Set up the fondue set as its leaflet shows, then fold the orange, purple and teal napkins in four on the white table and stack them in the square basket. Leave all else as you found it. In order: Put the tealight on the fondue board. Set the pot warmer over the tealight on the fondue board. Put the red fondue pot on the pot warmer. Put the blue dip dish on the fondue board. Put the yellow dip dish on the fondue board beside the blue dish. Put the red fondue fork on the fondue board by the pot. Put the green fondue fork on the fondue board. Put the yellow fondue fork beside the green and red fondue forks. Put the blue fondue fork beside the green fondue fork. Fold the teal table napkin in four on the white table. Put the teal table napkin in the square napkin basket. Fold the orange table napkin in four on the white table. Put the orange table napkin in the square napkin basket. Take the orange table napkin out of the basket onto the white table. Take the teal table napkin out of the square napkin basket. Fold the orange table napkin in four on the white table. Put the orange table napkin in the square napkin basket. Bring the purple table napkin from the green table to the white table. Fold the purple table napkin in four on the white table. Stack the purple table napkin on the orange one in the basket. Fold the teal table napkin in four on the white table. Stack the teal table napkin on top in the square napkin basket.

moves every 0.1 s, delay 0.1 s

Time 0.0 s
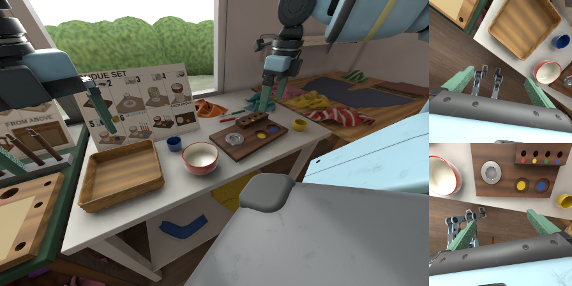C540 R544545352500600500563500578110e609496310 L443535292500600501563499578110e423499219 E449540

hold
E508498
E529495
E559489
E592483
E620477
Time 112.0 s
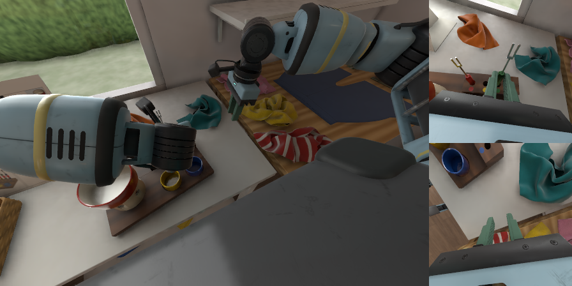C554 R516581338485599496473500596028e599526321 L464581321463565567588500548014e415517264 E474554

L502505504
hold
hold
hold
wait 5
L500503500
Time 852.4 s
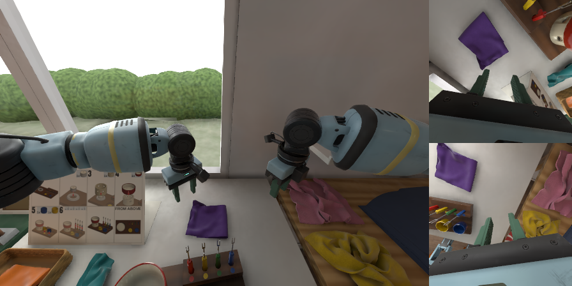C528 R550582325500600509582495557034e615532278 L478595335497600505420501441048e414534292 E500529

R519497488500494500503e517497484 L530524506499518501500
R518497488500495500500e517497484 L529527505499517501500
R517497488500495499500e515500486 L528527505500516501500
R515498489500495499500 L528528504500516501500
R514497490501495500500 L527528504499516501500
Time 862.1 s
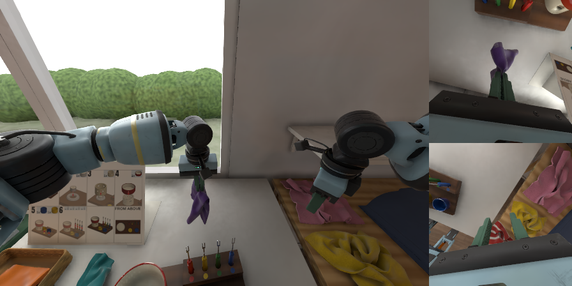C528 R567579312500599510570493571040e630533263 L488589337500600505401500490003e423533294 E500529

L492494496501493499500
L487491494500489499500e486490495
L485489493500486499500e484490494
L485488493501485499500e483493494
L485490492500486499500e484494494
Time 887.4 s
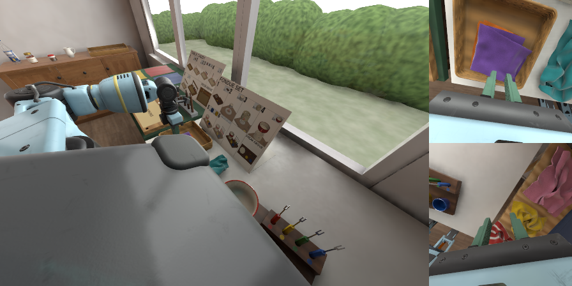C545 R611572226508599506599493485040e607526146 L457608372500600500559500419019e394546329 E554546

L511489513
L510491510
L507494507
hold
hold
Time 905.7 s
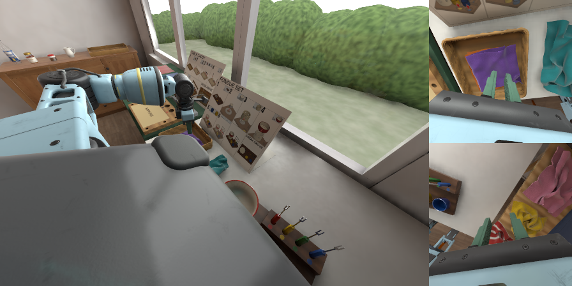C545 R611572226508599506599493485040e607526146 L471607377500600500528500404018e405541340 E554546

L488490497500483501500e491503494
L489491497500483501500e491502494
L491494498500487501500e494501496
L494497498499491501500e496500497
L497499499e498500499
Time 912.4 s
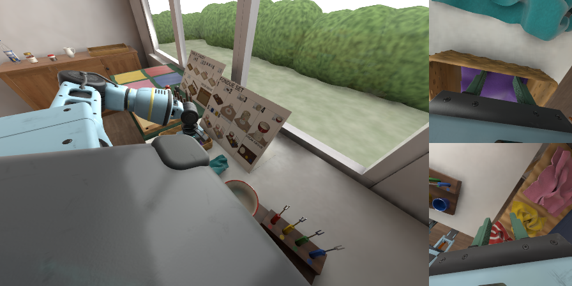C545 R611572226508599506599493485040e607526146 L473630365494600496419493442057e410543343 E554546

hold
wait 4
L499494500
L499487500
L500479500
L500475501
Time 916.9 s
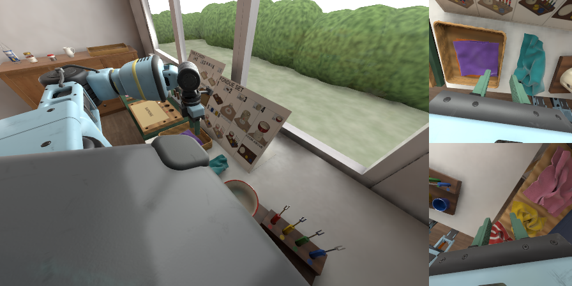C545 R611571226508599506599493485040e607525146 L480594363500600500550500413042e407540341 E554546

L509504498500514500500
L511505498500517500500
L512506498500518500500
L512507498500518500497
L512508498500518500500
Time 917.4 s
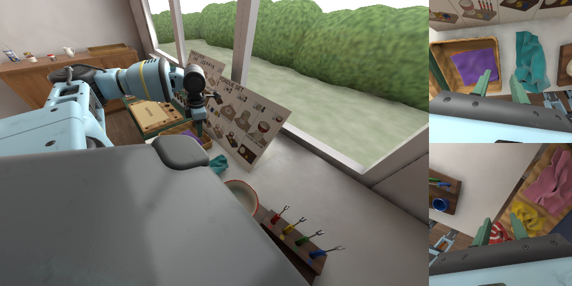C545 R611571226508599506599493485040e607525146 L485596362500600500530500405042e411540344 E554546

L512509498500518499500
L512509498500518499500
L512509498500517500500
L512510498500517500500e512498507
L512511498500517500500e512497507
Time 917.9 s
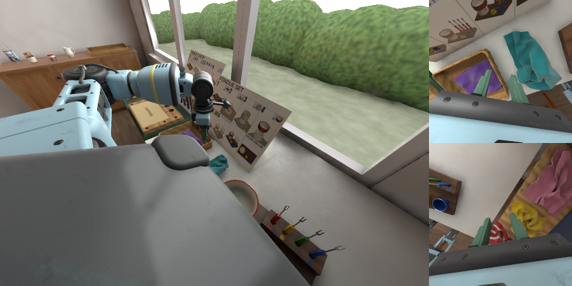C545 R611571226508599506599493485040e607525146 L492601361500600500493500400039e417541347 E554546

L512511498500518500500
L512512498500518500500
L512512498500518500500
L512513498500518499497
L512514499500517499500
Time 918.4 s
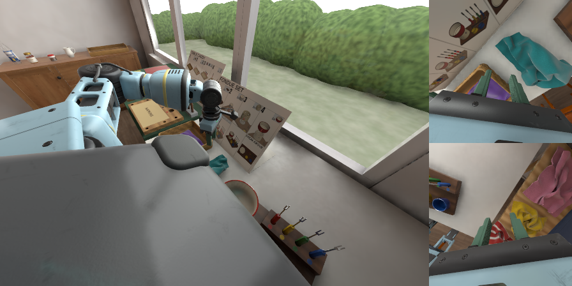C545 R611572226508599506599493485040e607525146 L499607360500600500461500408039e423541350 E554546

L512516499500517500500
L512517499500518500500
L513518498500518499500
L512519498500517499500
L511519499500517500500
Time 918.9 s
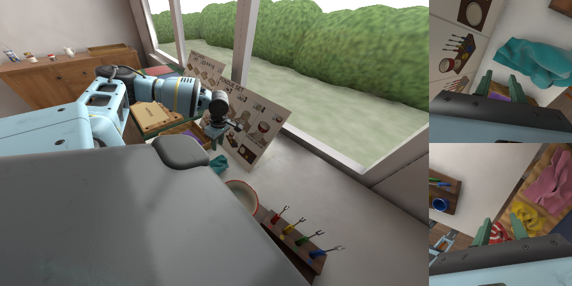C545 R611572226508599506599493485040e607525146 L505616360500600500433501426036e431543353 E554546

L510515499500513500500
L506510499500509500500
L503505500
hold
hold
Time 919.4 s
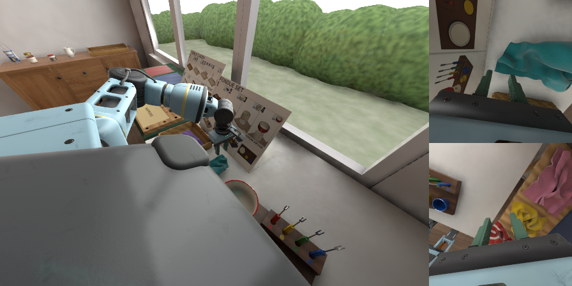C545 R611572226508599506599493485040e607525146 L509623359500600500419500441036e436545354 E554546

hold
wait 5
L500504500
L500508499e503499501
L500512499
L501513499
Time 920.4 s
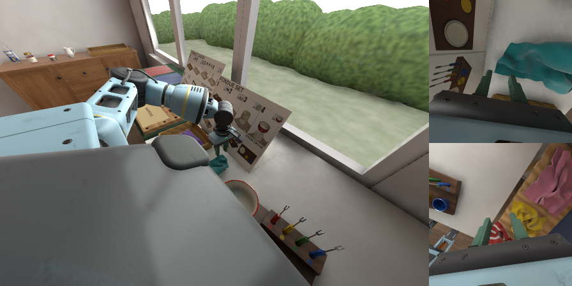C545 R611572226508599506599493485040e607525146 L509625359500600500419500441036e437545354 E554546

L500515499
L500514500
L500511500
L500507500
L500503500
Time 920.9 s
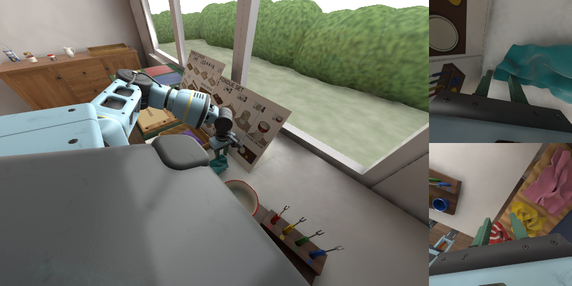C545 R611571226508599506599493485040e607525146 L510632359500600500419500441036e439547355 E554546

hold
hold
L500502500500500499494
hold
hold
hold
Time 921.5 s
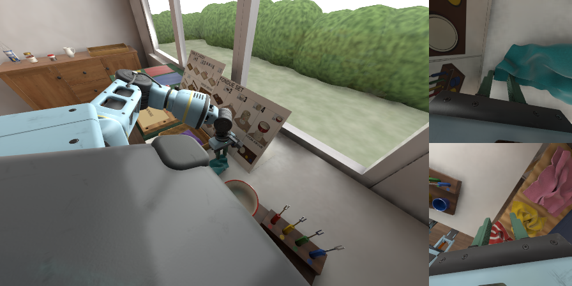C545 R611572226508599506599493485040e607525146 L510632359501600500419501441030e439547355 E554546

L500502500500500500494
hold
hold
hold
L500502500501500500495
hold
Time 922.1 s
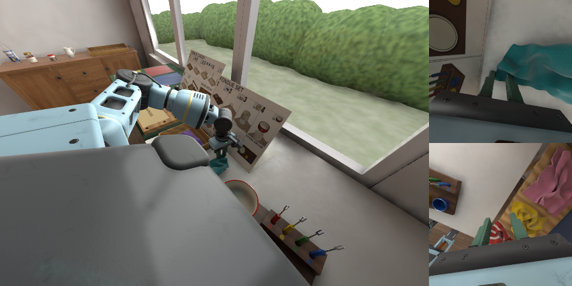C545 R611572226508599506599493485040e607525146 L510632359501600500419501441020e439547355 E554546

hold
hold
L500502500500500500496
hold
hold
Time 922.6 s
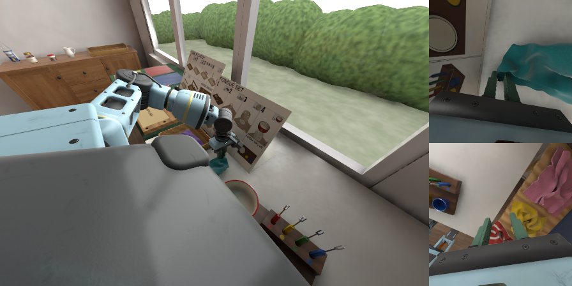C545 R611571226508599506599493485040e607525146 L510632359501600501419501441016e439547355 E554546

hold
L500502500500500500497
hold
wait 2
L500502500500500500493
L500502500500500500493
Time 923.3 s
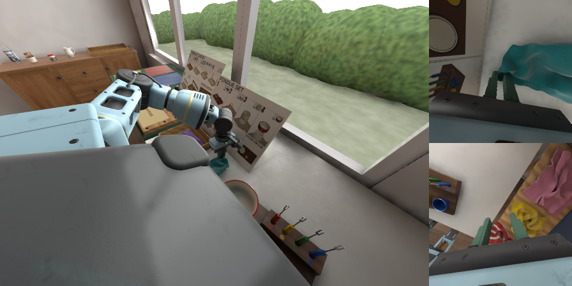C545 R611571226508599506599493485040e607525146 L510632359501600501419501441007e439547355 E554546

L500502500500500500495
hold
hold
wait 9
L498493499
L498484498
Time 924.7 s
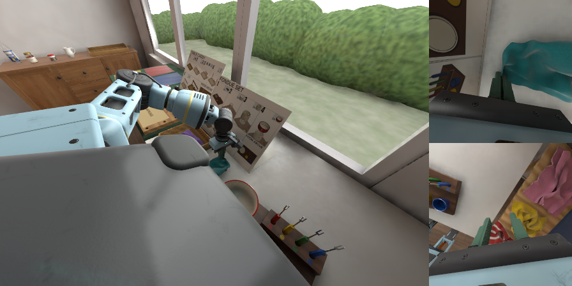C545 R611571226508599506599493485040e607525146 L510632359500600501419501441002e439547355 E554546

L498474498500500499500
L497468496
L496466495501500499500
L497467495501500499500
L496468494501500499500
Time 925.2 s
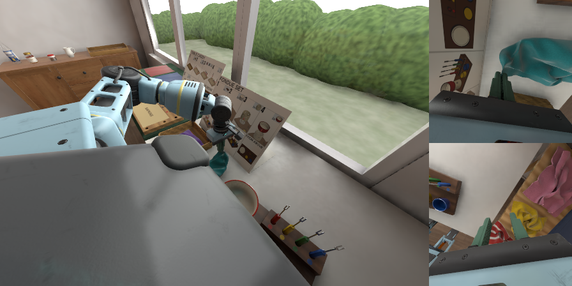C545 R611571226508599506599493485040e607525146 L508616357502600502419503441002e433543354 E554546

L496468492501500499500
L496467491501500498500e488491496
L496467492501500498500e490489497
L496467492501500498500e491492496
L496468492501500499500
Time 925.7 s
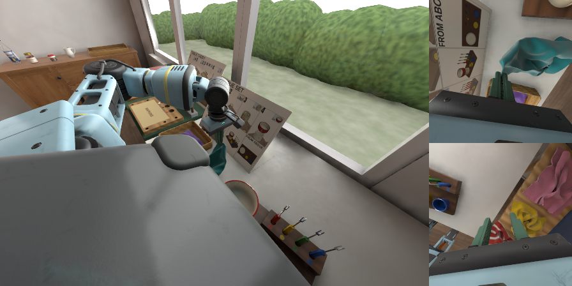C545 R611572226508600506599493485040e607525146 L506599353506600504419507441002e426539351 E554546

L497467493501500499500
L497467495501500498500
L498467496501500497500
L499466496501500497500
L500466497501500497500
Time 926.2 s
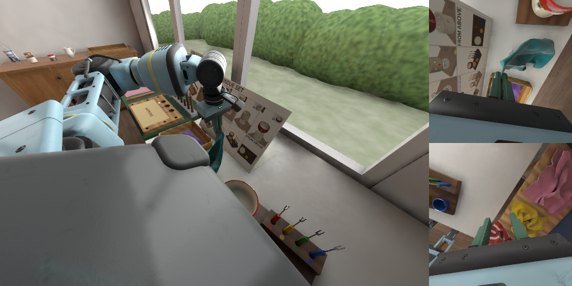C545 R611572226508599506599493485040e607526146 L504581349510599506420512442002e423537350 E554546

L501466497501500496500
L501466498501500496500
L500466498502500496500
L501467498502500496500
L501466498501500496500
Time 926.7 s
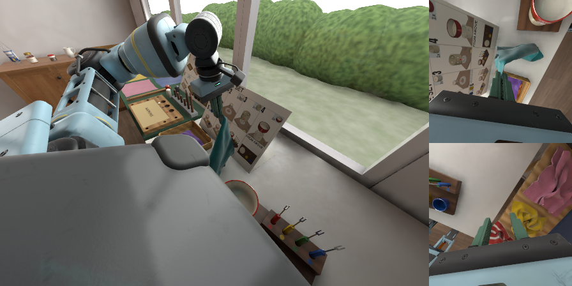C545 R611572226508599506599493485040e607526146 L504564348516598508421518442002e422534350 E554546

L502466498501500496500
L503466498501500497500e506488501
L504466499501500496500e508487501
L505466500501500496500e508487501
L507467499501500496500
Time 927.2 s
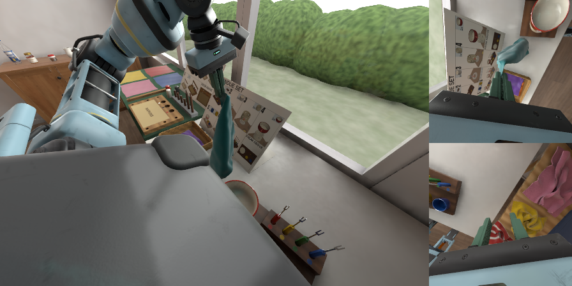C545 R611572226508599506599493485040e607525146 L506544347524596511422526443002e425529350 E554546

L510467498502500495500
L511467498502500496500
L513467498501500496500
L515469498501500496500
L515470498501500496500
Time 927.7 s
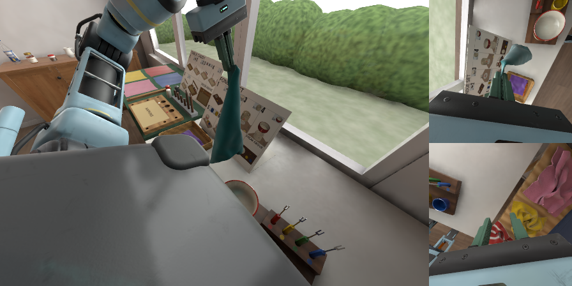C545 R611572226508599506599493485040e607526146 L511526346531594513424533443002e433521351 E554546

L512477499501500496500
L508484499
hold
L501498500
hold
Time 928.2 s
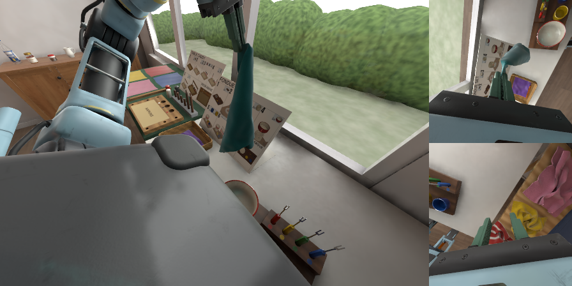C545 R611572226508599506599493485040e607526146 L516517345535593514426536444002e439516352 E554546

hold
hold
hold
hold
hold
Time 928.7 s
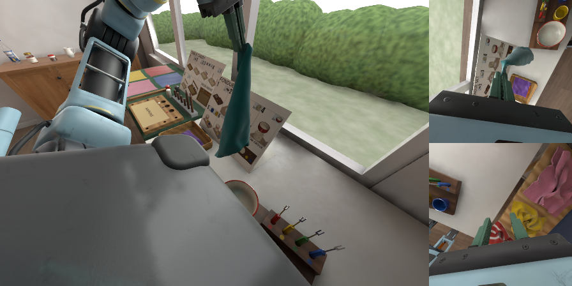C545 R611572226508599506599493485040e607526146 L516517345535593514426537444002e439516351 E554546

hold
hold
hold
hold
hold
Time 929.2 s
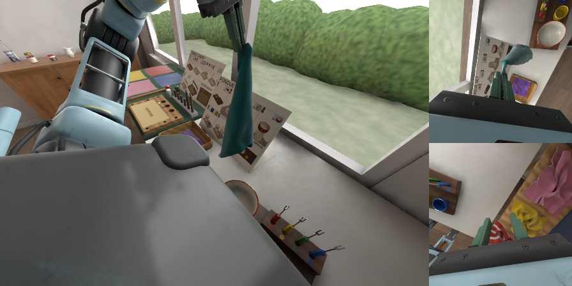C545 R611572226508599506599493485040e607526146 L516517345535593514426537444002e439516352 E554546

hold
hold
hold
hold
hold
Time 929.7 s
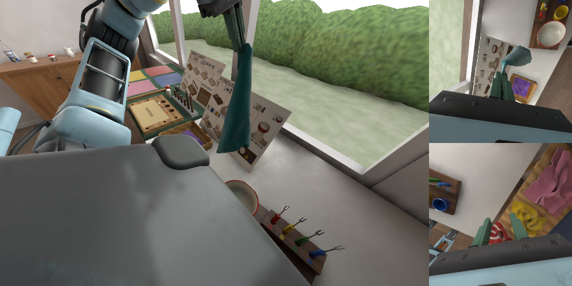C545 R611572226508599506599493485040e607526146 L516517345535593514426537444002e439516351 E554546

hold
hold
hold
hold
hold
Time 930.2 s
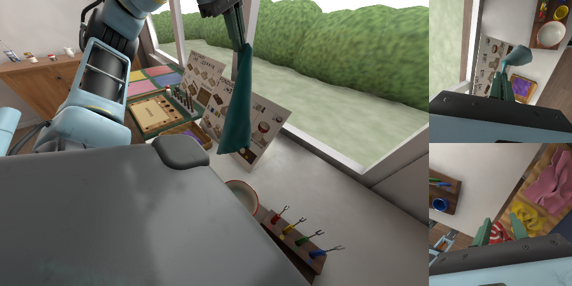C545 R611572226508599506599493485040e607526146 L516517345535593514426537444002e439516351 E554546

hold
hold
hold
hold
hold
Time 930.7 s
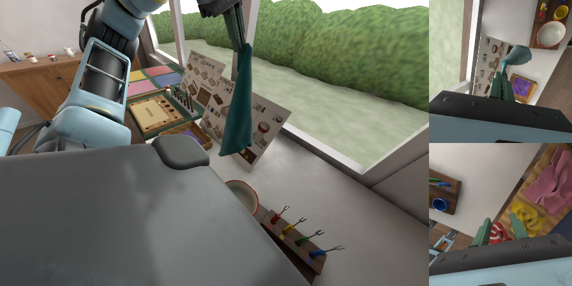C545 R611572226508599506599493485040e607526146 L516517345535593514426537444002e439516351 E554546

hold
hold
hold
hold
hold
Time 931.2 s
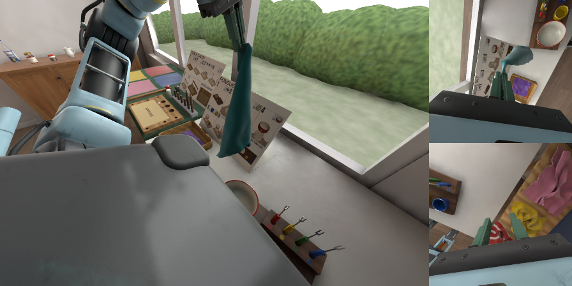C545 R611572226508599506599493485040e607526146 L516517345535593514426537444002e439516352 E554546

R499500503503499500500 L505497497500500499500
R499499506507498501500 L511495494e508490498
R499499509510497501500 L517492490501500499500
R498498511513496501500 L520490488
R498498512514496501500 L521490488
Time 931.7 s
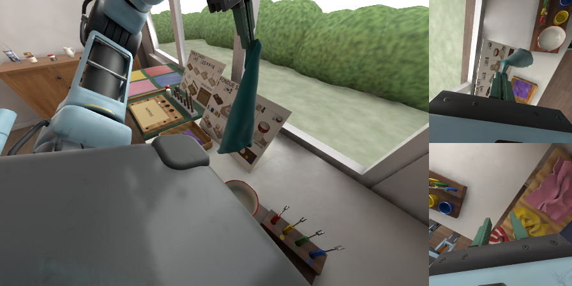C545 R610571229507598517599495488040e607527143 L521514342536592514426538444002e443513351 E554546

R497498513514496502500 L522491488
R497498514514496502500 L522492488501500499500
R497499513514496501500 L522492488
R497498514514496501500 L522492487501500499500
R497498514514496502500 L522493487
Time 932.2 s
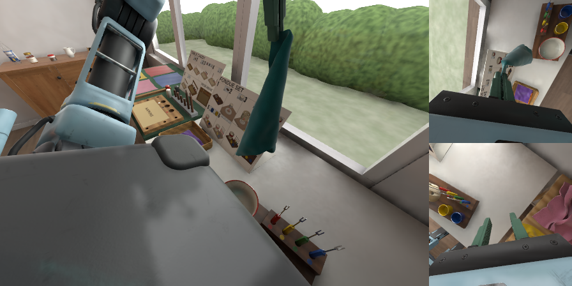C545 R609570236502591542600500495040e605531137 L533509336537592515426539444002e454506350 E554546

R497498514515495502500 L522495488500500498500
R497498514515496501500 L522496488e517490494
R497498514515496501500 L522497487501500499500e517490493
R497498515515496502500 L523497487e519490492
R496498515514496502500 L523499488501500499500
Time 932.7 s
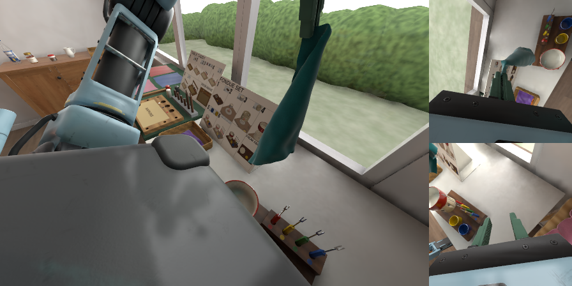C545 R607569243496578563600503502040e603536132 L544507330538591516427540444002e465501346 E554546

R496497515515496501500 L523499488
R496498515515495501500 L522501489
R496498514514495502500 L522500489500500499500
R496498515515496502500 L523500489
R496499515515496502500 L523500490501500499500
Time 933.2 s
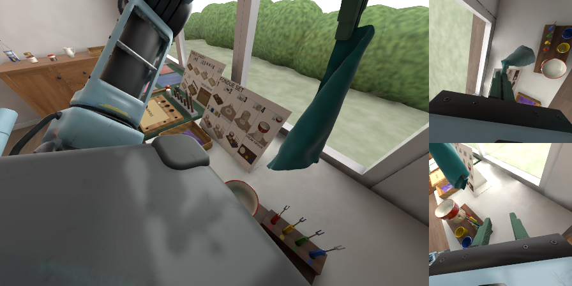C545 R605568251488558580599504512040e602541130 L556507323539591516428541445002e476498342 E554546

R496499515514496501500 L523500490
R495499515514496501500 L523500490
R495499515515496502500 L523500490500500499500e516494489
R495499516515495502500 L523500491
R496499516515495501500 L523499491
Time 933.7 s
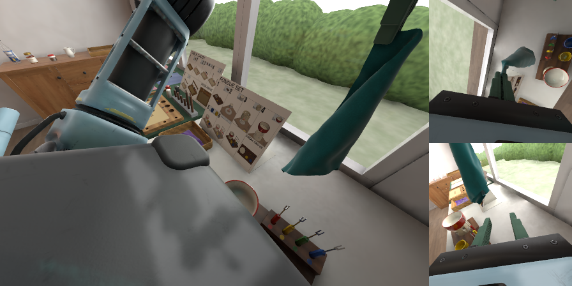C545 R602568260479532592598503521040e602549132 L570507317540590517428542445002e486496337 E554546

R495500515514496501500 L522501491501500499500
R497500511511497501500 L518500493
R498499507507498501500e499515506 L511500495
R498499504504499500500e500506503 L505500498
hold
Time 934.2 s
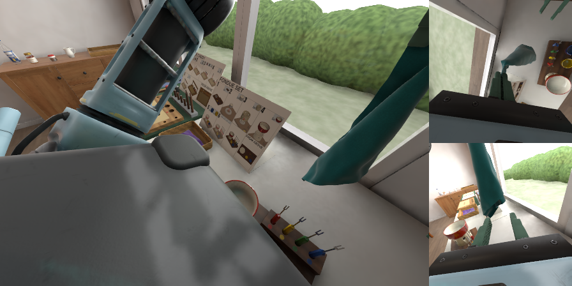C545 R601567266473513595596500527040e602561137 L578507314541590518428543445002e494494331 E554546

hold
hold
hold
E494498
E473491
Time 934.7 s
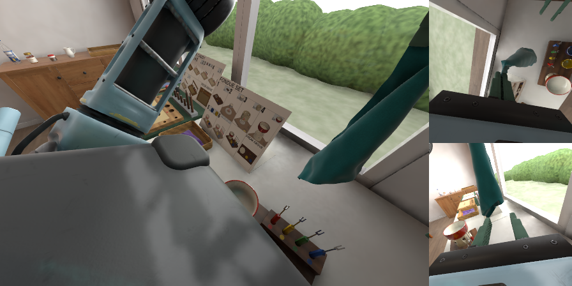C545 R601567266473512596596500527040e602562138 L579507314541590518428543445002e494494331 E554546

E441481
E407470
E380462
E365457
E366458
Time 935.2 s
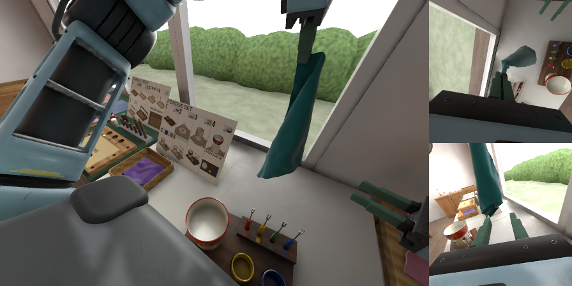C538 R578570301438512577578500563040e630565183 L539510336530590532456543422002e454497318 E531538

E381463
E410472
E447483
hold
hold
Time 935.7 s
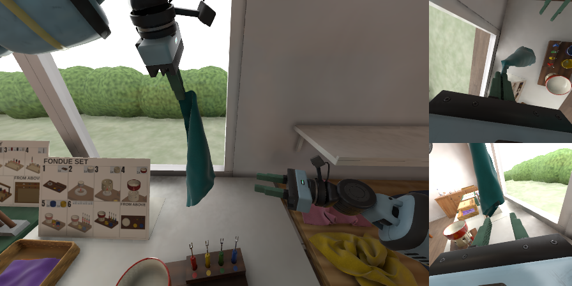C528 R530574327407512535536500593040e634569252 L479514338510590543501543410002e415501281 E501529

hold
hold
hold
hold
hold
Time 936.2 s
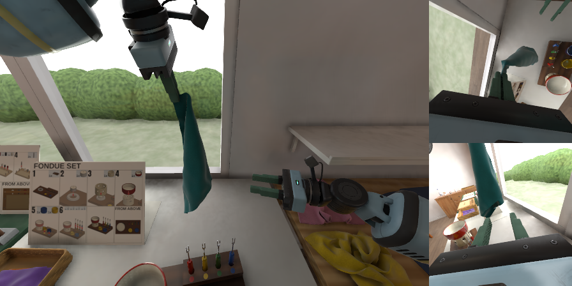C528 R529574327407512534534500594040e634569254 L477514337509590543503543410002e414502279 E500529

hold
hold
hold
hold
hold
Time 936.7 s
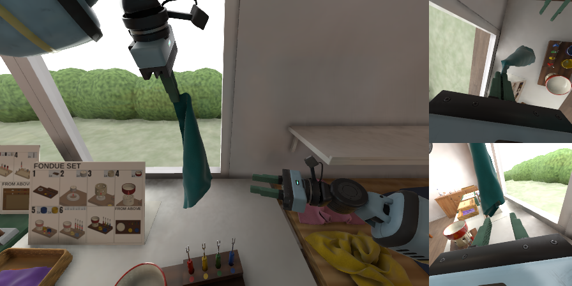C528 R529574327407512534534500594040e634569254 L477514337509590543503543410002e414502279 E500529

hold
hold
hold
hold
hold
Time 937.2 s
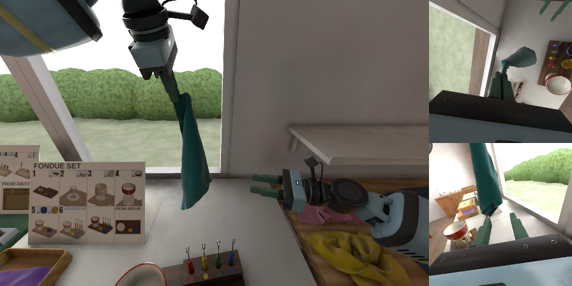C528 R529574327407512534534500594040e634569254 L477514337509590543503543410002e414502279 E500529

hold
hold
hold
hold
hold
hold
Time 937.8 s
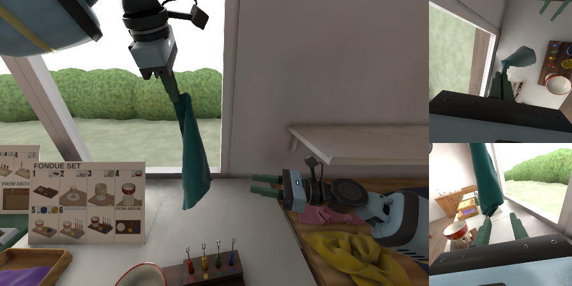C528 R529574327407512534534500594040e634569254 L477514337509590543503543410002e414502279 E500529

hold
hold
hold
hold
hold
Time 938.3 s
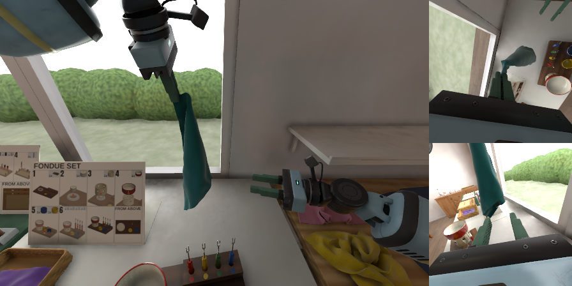C528 R529574327407512534534500594040e634569254 L477514337509590543503543410002e414502279 E500529

hold
hold
hold
hold
hold
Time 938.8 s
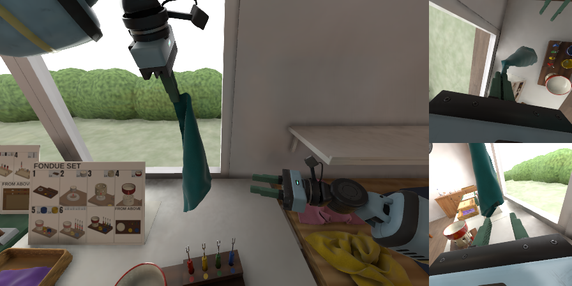C528 R529574327407512534534500594040e634569254 L477514337509590543503543410002e414502279 E500529

hold
hold
hold
hold
hold
hold
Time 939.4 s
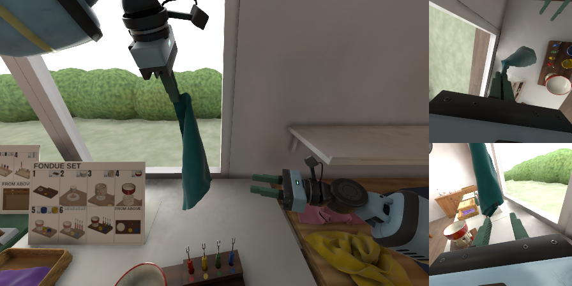C528 R529574327407512534534500594040e634569254 L477514337509590543503543410002e414502279 E500529

hold
hold
hold
L501500500500504500500
L501500501500508500500
